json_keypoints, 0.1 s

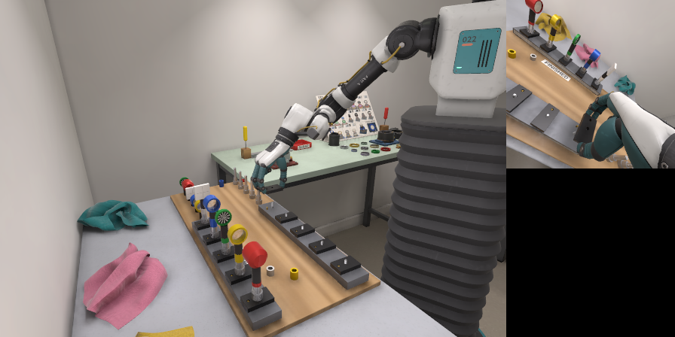R 392 -449 109, 0 0 -100, 87 -50 0, 51, tips 14 9 124, 24 75 125, 6 76 125, -10 43 56, -22 42 50. Base. Camera 1088 -24 459, -77 -54 -34, -56 83 -4
{"arm": {"points": [391.7, -448.6, 228.5, 361.4, -430.9, 108.4, 423.1, -466.3, 108.7], "thumb": [14.3, 9.2, 124.4], "index": [23.7, 75.2, 125.3], "middle": [5.8, 75.6, 125.0], "ring": [-10.3, 42.8, 56.1], "little": [-22.0, 41.6, 50.5]}, "base": [0.0, 0.0, 0.000]}

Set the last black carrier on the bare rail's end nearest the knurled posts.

{"arm": {"points": [392.4, -449.5, 207.0, 368.6, -435.3, 86.9, 417.3, -463.4, 87.1], "thumb": [15.0, 25.3, 123.4], "index": [22.8, 66.3, 123.7], "middle": [6.5, 69.8, 124.0], "ring": [-10.6, 42.2, 56.0], "little": [-21.7, 41.6, 50.3]}, "base": [0.1, -0.1, 0.000]}
